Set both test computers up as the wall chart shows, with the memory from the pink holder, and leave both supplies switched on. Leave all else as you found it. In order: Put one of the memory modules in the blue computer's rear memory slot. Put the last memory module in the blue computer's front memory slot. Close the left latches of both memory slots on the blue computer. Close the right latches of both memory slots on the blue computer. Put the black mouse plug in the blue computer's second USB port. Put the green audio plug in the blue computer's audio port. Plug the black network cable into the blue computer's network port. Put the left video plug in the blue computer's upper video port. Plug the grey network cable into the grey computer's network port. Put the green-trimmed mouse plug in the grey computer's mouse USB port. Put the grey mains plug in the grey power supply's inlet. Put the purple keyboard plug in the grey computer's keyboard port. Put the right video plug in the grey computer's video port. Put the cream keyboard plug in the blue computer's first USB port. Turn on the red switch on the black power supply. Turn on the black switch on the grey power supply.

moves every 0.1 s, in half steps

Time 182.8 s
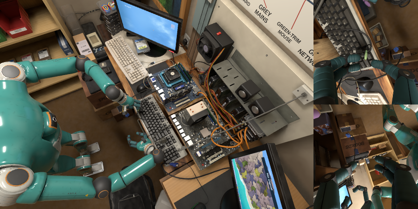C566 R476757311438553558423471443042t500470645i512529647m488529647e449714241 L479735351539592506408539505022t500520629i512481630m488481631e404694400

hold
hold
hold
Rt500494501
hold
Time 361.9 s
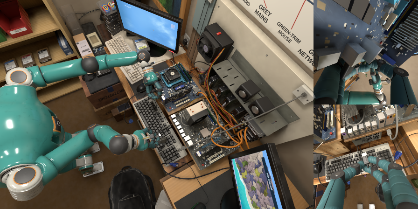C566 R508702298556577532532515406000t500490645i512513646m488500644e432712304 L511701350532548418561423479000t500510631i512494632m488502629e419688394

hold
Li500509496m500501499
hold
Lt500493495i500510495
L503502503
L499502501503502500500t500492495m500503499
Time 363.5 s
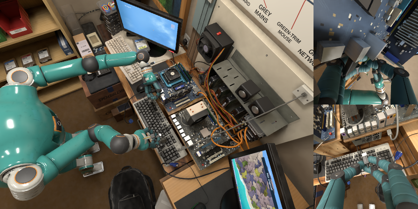C566 R509702298556577531532515406000t500490645i512513646m488500644e433712304 L509701349530549418561424477000t500511631i512495633m488502629e417689396

L490500495498498513500
L490500495498496515500
L493498495499496514500
L497498497
hold
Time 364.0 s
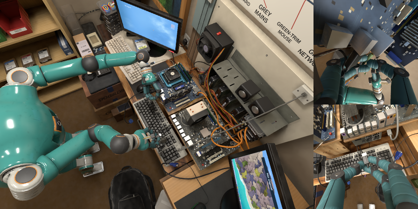C566 R509702298556577531532515406000t500490645i512513646m488500644e432712304 L507701348527551418569430479000t500511631i512495633m488502629e418689396

hold
hold
L503500500
L507498502
L510500502
L510500505
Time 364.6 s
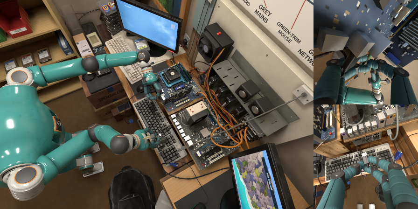C566 R509702298556577531532515406000t500490645i512513646m488500644e432712304 L508701348527551418569430479000t500511631i512495633m488502629e419687395

L511502506
L512500508
L511498506
L500500500500500500500
hold
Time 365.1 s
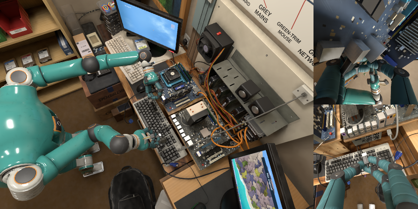C566 R509702298556577531532515406000t500490645i512513646m488500644e432712304 L509701349528551418569430480000t500511631i512495632m488501629e420686393

hold
hold
Lt500492495i500509495m500502499
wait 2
Lt500491494i500510494m500503498
hold
L504500502
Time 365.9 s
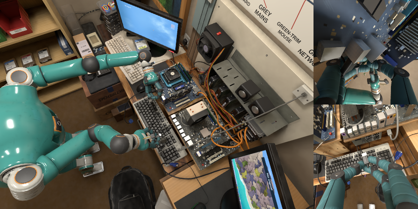C566 R509702298556577531532515406000t500490645i512513646m488500644e432712304 L509701349528550418569430480000t500511631i512495632m488502629e420686393

L507500505t500489493i500512493m500504498
L510500505
L514500507
L516500510t500488492i500513493m500505497
L519500513
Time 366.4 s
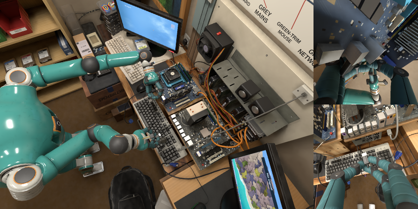C566 R508702298556577531532515406000t500490645i512513646m488500644e432712304 L510701349528550418569431481000t500510631i512494632m488502629e421684391

L523500514t500488491i500515492m500506496
L504502502503502500500
L506506500501500501500t500490492i500515493m500505497
Lt500492494i500512495m500503499
hold
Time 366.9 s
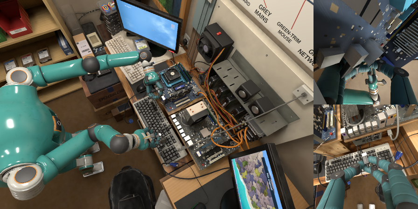C566 R509702298556577531532515406000t500490645i512513646m488500644e433712304 L511701350529548418569430484000t500510631i512494632m488502629e420686392

L508504501503504503500t500495497i500509497m500499500
hold
L506504498
L500504494
L498506494
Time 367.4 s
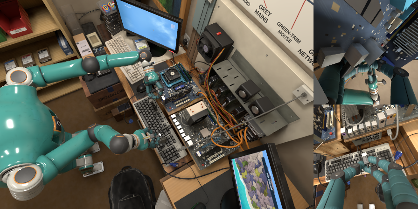C566 R509702298556577531532515406000t500490645i512513646m488500644e432712304 L511701350530548418569430484000t500511631i512494632m488501629e420686392

L498504494
hold
hold
L498504491
L495504491
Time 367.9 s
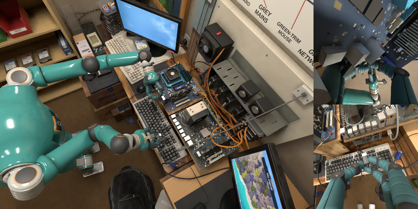C566 R509702298556577531532515406000t500490645i512513646m488500644e432712304 L510701350529549418569430483000t500512631i512495632m488501629e420687393

hold
hold
L499500499500500500500
hold
hold
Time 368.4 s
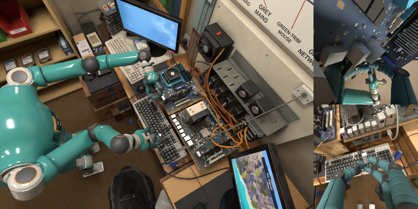C566 R509702298556577531532515406000t500490645i512513646m488500644e432712304 L510701350530548418569430484000t500512631i512496633m488501629e419687393

hold
L500500500500500500500
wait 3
Lt500494496i500507496m500501500
L497502497501502501500t500495496i500505496m500499500
L496504493503504503500t500499497i500498497m500492501
L495504491t500503498i500491498m500485502
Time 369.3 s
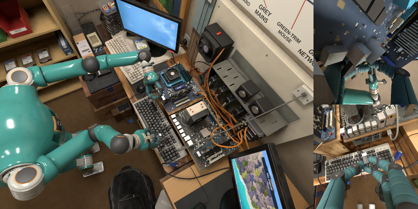C566 R509702298556577531532515406000t500490645i512513646m488500644e433712304 L510701350529549418570430483000t500512631i512495632m488500629e419687393

Lt500504499i500490499m500485502
Li500490500m500487501
Li500495500m500489501
Li500498500m500490502
hold
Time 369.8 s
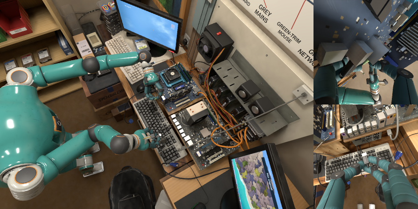C566 R509702298556577531532515406000t500490645i512513646m488500644e432712304 L510702349528550418570431482015t500516630i512485631m488484630e420687393

hold
hold
Lm500499502
Lm500500502
L499500499m500501502
L496500498m500501501
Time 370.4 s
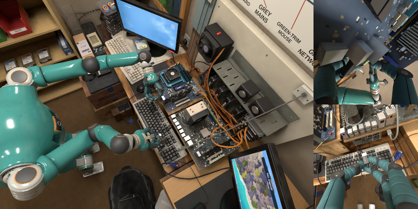C566 R509702298556577531532515406000t500490645i512513646m488500644e432712304 L509702349528550418570431482016t500517630i512485631m488482631e419687393

L493500498m500501500
L489500494m500501500
L485500492m500501500
L479500492t500501500i500499500m500499500
L472496493t500507500i500492500m500493500
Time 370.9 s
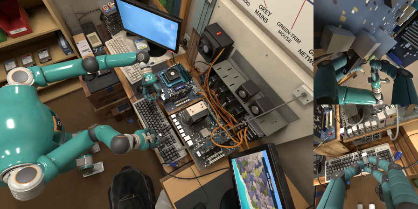C566 R509703298555577531532515406000t500490645i512513646m488500644e433712304 L507702348527550417569431481016t500517630i512484631m488483631e417690396

L462494491m500494499
L452486494i500494500m500495499
L492492497500498500500t500498500i500502500m500502500 B500500500
L499496496504488499500t500497500m500503500 B500500499
hold
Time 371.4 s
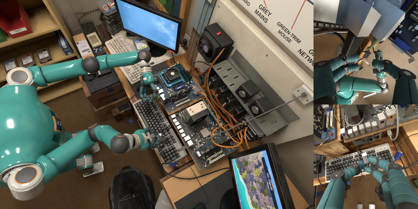C566 R508702297556577532532516406000t500490645i512513646m488500644e433712304 L501699346514548414565430471024t500521630i512480631m488480631e420687393

hold
hold
hold
hold
hold
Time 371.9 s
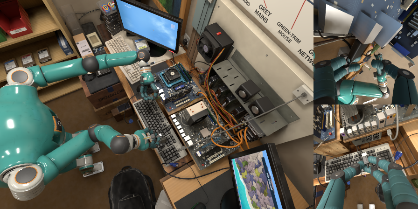C566 R509702298556577531532515406000t500490645i512513646m488500644e433712304 L502700347518551416565430472022t500520630i512481631m488481631e418688395

hold
L497502500502498506500t500503500i500497500m500497500
L497500500511498509500t500504500i500496500m500496500
L497494500518498511500
L493490501522498513500
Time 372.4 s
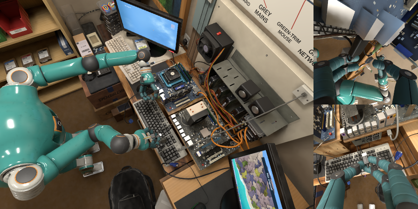C566 R509702298556577531532515406000t500490645i512513646m488500644e433712304 L502701347516557419569435468028t500523630i512478631m488478631e420685394

L483490496522498513500
L473488494519498513500
L462486496515492511500
L458482495512488505500e471500549
L468480488508492501500e470462551
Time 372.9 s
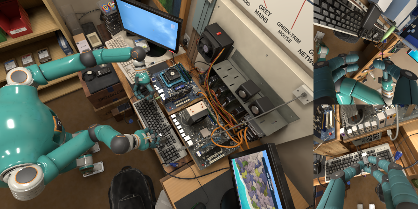C566 R509702298555577531532515406000t500490645i512513646m488500644e433712304 L494697346514572432577449462030t500524630i512477631m488477631e416682401

L482488489503494500500e472418546
L490498506499488501500e463410546
L489504518497486503500e464432537
L489500512499488501500e473454524
L490498504500490500500e482470516
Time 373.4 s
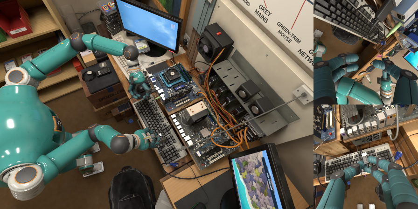C566 R509702298556577531532515406000t500490645i512513646m488500644e433712304 L490696347520573435581450469030t500524630i512477631m488477631e408663411

L489494499500492500500e479462513
L489496499500492500500e481454509
L490496504500492500500e480452507
Re499498501 L490498504500492500500e481454503
L491496502500490500500e482454500
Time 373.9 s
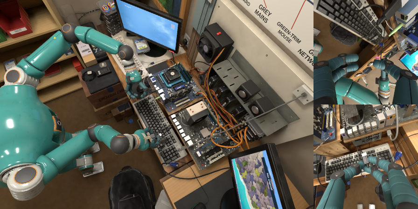C566 R509702298556577531532515406000t500490645i512513646m488500644e432712304 L487695348525573436583450475030t500524630i512477631m488477631e403651413

L488498505500490500500e479460503
L480490510499482499500e464436502
L466490519499472499500e445408498
L459490526497466497500e435400490
L452492545496462493500e419416499
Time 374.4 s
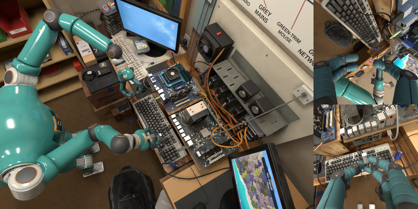C566 R509702298556577531532515406000t500490645i512513646m488500644e433712305 L481693351537572441586449492030t500524630i512477631m488477631e391631413

L443496574495454488500e400434514
L446498577494458487500e405456517
L458498561495468488500e428476515
L476502537498482494500e460492509
L493500514499494499500e486496502
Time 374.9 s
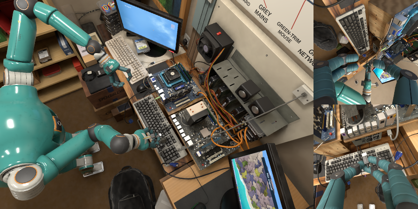C566 R509702298556577531532515406000t500490645i512513646m488500644e433712305 L469692368564563455576440525030t500524630i512477631m488477631e370621417

hold
hold
R499498501
R499490508501500499500
R500478518503500495500
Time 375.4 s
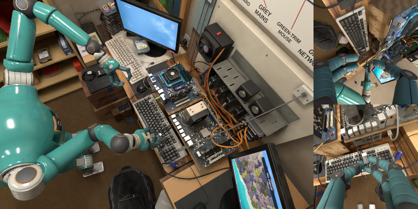C566 R509701299556577532532516406000t500490645i512513646m488500644e433712305 L469692368564563455576441525030t500524630i512477631m488477631e369621417

R502462536503498492500
R502446551506498489500
R502434565509496486500
R499428578509496486500
R498432585509494486500
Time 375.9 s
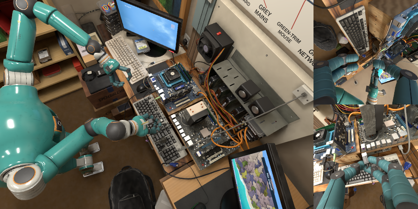C566 R510687314562569538536518408000t500490645i512513646m488501645e430704311 L469692368563563455577441525030t500524630i512477631m488477631e369621417

R493436589509494489500t500520489i500483493m500488493e498482510 L500500500
R483442595507492493500t500524486i500479491m500483490e512494495
R471454597506492498500t500526483i500475488m500476486e515498490
R463474597503494503500t500528481i500471486m500471483e513502491
R459496592499498508500t500530478i500467483m500466479e510502494
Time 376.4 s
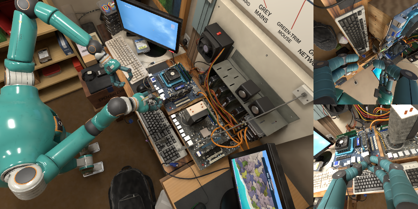C566 R509681340561566544540522411000t500497642i512518648m488511649e431705310 L470692368563563455577441525030t500524630i512477631m488477631e370621417

R460522581496502514500t500530477i500462480m500462475e505504493
R472562559492508521500m500469479e498510494
R493588538491510524500e496520493
R499582523492512521500t500529479i500464481m500472482e504520489
R496558511492510515500t500524483i500468484m500476485e505514490
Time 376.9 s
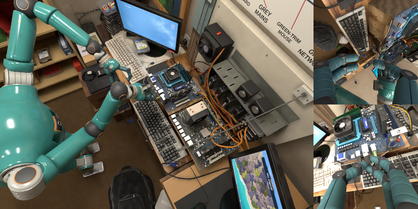C566 R503694354553576537532523408000t500497642i512518648m488503646e432708308 L469692368563563455577441525030t500524630i512477631m488477631e370621417

R497536503495506510500t500519488i500472488m500480489
R500518500t500515492i500477491m500484492
Rt500513493i500479492m500486493
L500500500
hold
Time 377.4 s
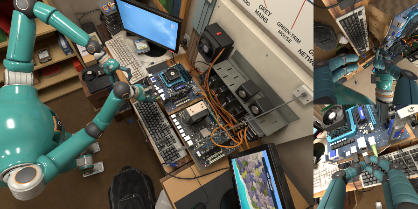C566 R502701355550580532526521406000t500494643i512516648m488504646e432709307 L469692368563563455577441525030t500524630i512477631m488477631e370621417

hold
hold
R501498501493502507500
R503498503484504512500
R504498507476506516500
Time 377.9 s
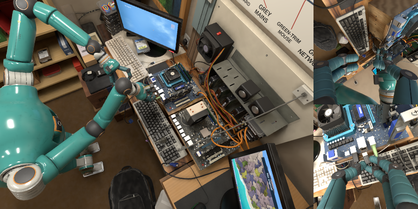C566 R502701355547584527524517405000t500494643i512516648m488504646e433705308 L469692368564563455576441525030t500524630i512477631m488477631e370621417

R505496509471508518500
R505494506472508517500
R503496503479506513500
R501498501490502506500
hold
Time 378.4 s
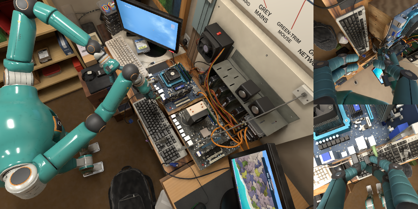C566 R503700356536593506518499402000t500494643i512516648m488504646e439689310 L469692368564563455576441525030t500524630i512477631m488477631e370621417

hold
hold
R504500502500498497500
R508500503499498496500
R511500504
R512500505
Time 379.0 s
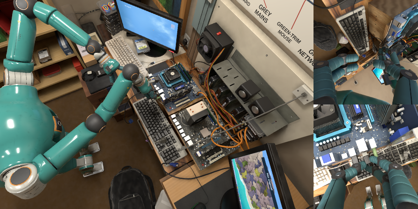C566 R504700356537593506519498402000t500494643i512516648m488504646e439689310 L469692368564563455577441525030t500524630i512477631m488477631e370621417

R511500506
R508498506
R508498506
R510500505
R511500506t500517491i500479491m500484492
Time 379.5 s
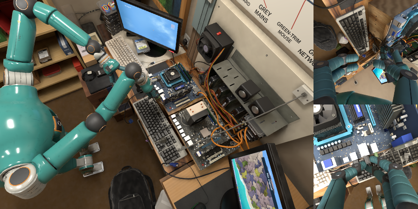C566 R507700358537593505519498402000t500494643i512516648m488504646e440686310 L469692368564563455576441525030t500524630i512477631m488477631e370621417

R500500500t500522486i500474488m500480488
hold
hold
R501498499t500522487
hold
hold
Rt500525483i500471486m500478486
Rt500530478i500467482m500474483
Rt500533475i500464480m500471481
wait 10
R503498500
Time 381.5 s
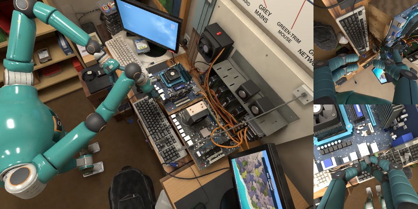C566 R507701358538593506519498402000t500494643i512516647m488501645e440687310 L469692368564563455576441525030t500524630i512477631m488477631e370621417

R507498502
R511498504
R514498507
R518498508501498499500
R522498510
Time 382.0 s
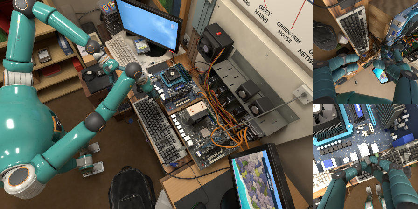C566 R507701358537593505519498402000t500495642i512516647m488501645e440685310 L468692368564563455576441525030t500524630i512477631m488477631e370621417

R526498512
R530498513
R504504502500500500500
hold
hold
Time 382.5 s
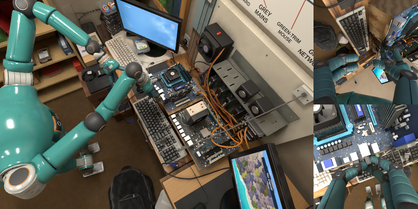C566 R507701358536593505519497402000t500496642i512517647m488502645e440684310 L469692368564563455576441525030t500524630i512477631m488477631e370621417

hold
hold
hold
R501502501
R496504498
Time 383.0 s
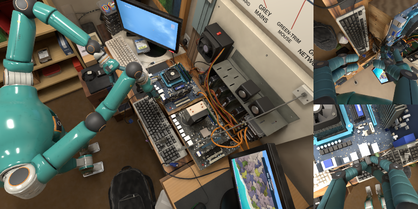C566 R507701358536593505519497402000t500496642i512517647m488502645e440685310 L469692368564563455576441525030t500524630i512477631m488477631e370621417

R495504497
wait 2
R499500499500500500500
hold
R499500499
hold
R500500500500500500500
hold
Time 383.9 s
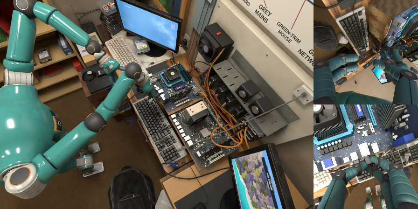C566 R507701358537593505520498402000t500496642i512517647m488501645e440686310 L469692368564563455576441525030t500524630i512477631m488477631e370621417

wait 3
R499500499t500527481i500467483m500477485
R496502496500500503500t500511493i500481492m500493494
Rt500492502i500496498m500511501
Rt500486503i500502499m500516501
Rt500485504m500518502
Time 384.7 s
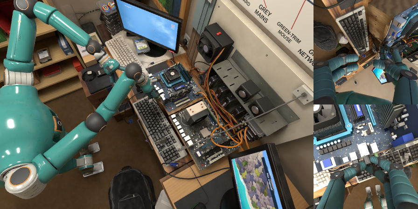C566 R507701358537593505519498402001t500493642i512517647m488505644e440686310 L469692368563563455577441525030t500524630i512477631m488477631e370621417

Rt500483505m500519503
Rt500480506m500521504
Rt500478506m500523504
Rt500475507m500525504
Rt500473507m500527504
Rt500470507m500529504
Rt500468508m500531505
Rt500465508i500501501m500533505
R494500500t500463508m500535505
Rt500461507m500537505
R496500498t500459507m500539505
Rt500457507i500502501m500541505
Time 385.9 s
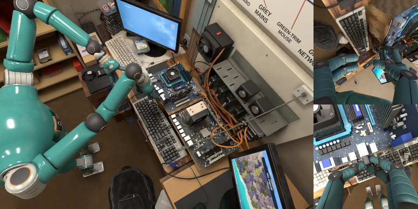C566 R507701357537593505519498402004t500491641i512517646m488508644e440687310 L469692368563563455577441525030t500524630i512477631m488477631e370621417

Rt500456507i500503501m500543504
R496498498m500544504
R494496500500498500500t500456506i500504501m500546503
R494492500500498497500t500456506m500547503
R493486498503498495500m500547503
R493480498505498493500t500456506i500505501m500548503
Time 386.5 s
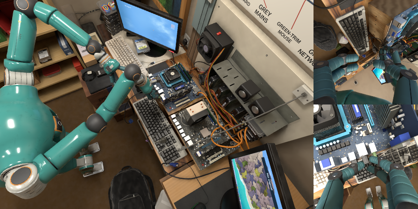C566 R507701357539592506519499402006t500489642i512516646m488509644e440689310 L469692369563563455577441525030t500524630i512477631m488477631e370621417

R493476498505498493500t500456506
R493472498505498493500i500506501
R492468499505500493500t500456505m500549502
R492468499
Ri500506502
R493468501504498496500t500457505i500506502
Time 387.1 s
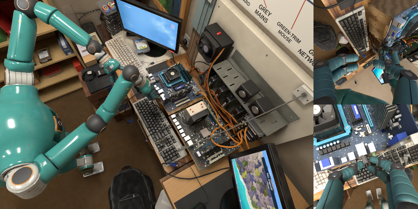C566 R507701356542591507519499402008t500488643i512517646m488510645e439691310 L469692369563563455577441525030t500524630i512477631m488477631e369621417

Rt500458505m500549503
Rt500465506i500505502m500541505
Rt500489504i500497501m500512504
Rt500499501i500496500m500492498
Rt500513496i500498499m500488496
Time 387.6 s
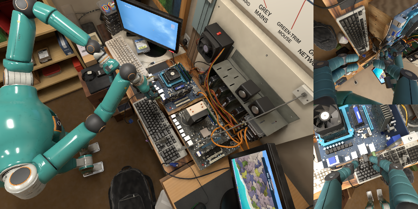C566 R505696357543590509519500402024t500477648i512515647m488522649e439690310 L469692368564563455576441525030t500524630i512477631m488477631e370621417

Rt500521492i500491496m500482493
Rt500507499i500497500m500493499
Rt500511496i500491497m500491497
Rt500520490i500483493m500484493
Rt500504499i500497499m500497499
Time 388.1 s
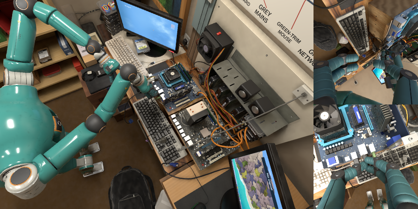C566 R506697356543590509519500402000t500498640i512504643m488505642e439690310 L469692368564563455577441525030t500524630i512477631m488477631e370621417

Rt500491505i500507504m500506504
Ri500508504
Rm500505502
hold
hold
R497498497502500496500t500498500i500502500m500502500
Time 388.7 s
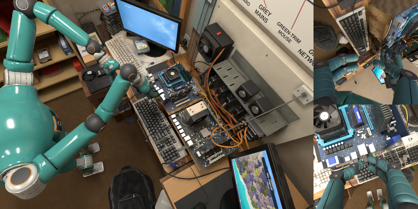C566 R506697356543590509519500402008t500487646i512512647m488512646e439690310 L469692368563563455577441525030t500524630i512477631m488477631e370621417

R491496492503500492500
R480492483508498485500
R469490477513498475500
R460498466512492468500t500491500i500509500m500509500
R451508460508482464500i500509500
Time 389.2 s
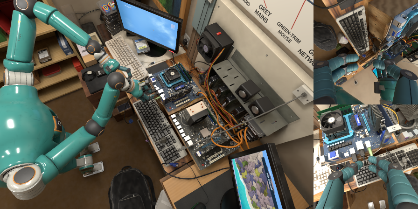C566 R500695351559579518523505403015t500483646i512515647m488515647e432707308 L469692368563563455577441525030t500524630i512477631m488477631e370621417

R447524456501474462500m500508500
R446538457492466464500t500497500
R446548454486458467500e462604424
R448554453485456468500e467600409
R449560457483456469500
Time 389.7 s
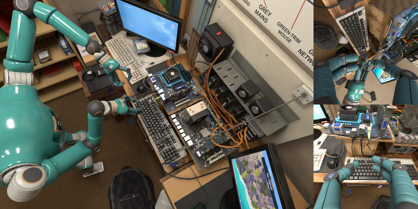C566 R485705339572558537553487416029t500476646i512522647m488523647e420736291 L469692368563563455576441525030t500524630i512477631m488477631e370621417

R451568463482456471500
R456574475482460476500
R461586483480462483500
R465594491480464486500e468540392
R470600497479466489500
